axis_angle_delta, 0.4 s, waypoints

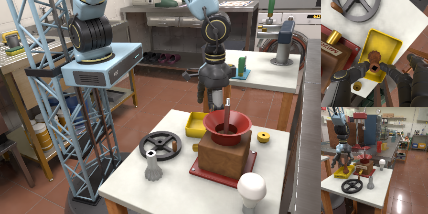R 565 -122 922, 0 0 -100, -33 94 0, 21, tips 0 -23 176, 30 94 176, 0 21 178, -30 95 176. Camera 647 -838 1357, -31 81 -50, 95 31 -8

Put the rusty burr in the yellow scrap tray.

position: 0.0 0.0 -0.5; rotation: -0.50 -0.86 0.12 0.2; gripper: 1.0; thumb: 0.0 0.2 -0.1; index: 0.0 0.0 0.0; middle: 0.0 -0.4 -0.1; ring: 0.0 0.0 0.0
